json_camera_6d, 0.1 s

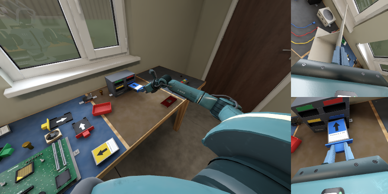R -19 -57 711, -62 16 76, 63 -48 61, 27. L -582 113 -103, -57 20 80, 19 -91 36, 2. Base. Head -28 38. Camera 463, 0 -79 -62
{"right": {"position": [-0.019, -0.057, 0.711], "rotation": [-0.466, -0.861, -0.204, 0.626, -0.484, 0.611], "gripper": 0.027}, "left": {"position": [-0.582, 0.113, -0.103], "rotation": [-0.799, -0.355, -0.485, 0.186, -0.914, 0.361], "gripper": 0.002}, "base": [0.000, 0.000, 0.000], "head": [-0.487, 0.665]}

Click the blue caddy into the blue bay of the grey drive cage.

{"right": {"position": [-0.022, -0.060, 0.713], "rotation": [-0.464, -0.861, -0.208, 0.625, -0.485, 0.612], "gripper": 0.001}, "left": {"position": [-0.582, 0.113, -0.104], "rotation": [-0.800, -0.351, -0.487, 0.186, -0.916, 0.356], "gripper": 0.000}, "base": [0.000, 0.000, 0.000], "head": [-0.486, 0.665]}
